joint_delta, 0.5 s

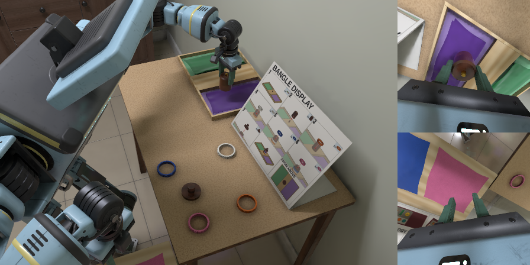R joints 140 75 -93 139 106 -96 80, 333 -303 219, 0 1 -100, 26 97 1, 40. L joints 112 84 -85 100 -91 88 -115, 438 525 117, 0 0 -100, -75 66 0, 51. Torso joints 373. Base. Camera 595 -605 1011, -16 66 -73, 97 24 1

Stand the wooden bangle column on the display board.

R499500499500499500500500 L497481511291498506315491 B500500500
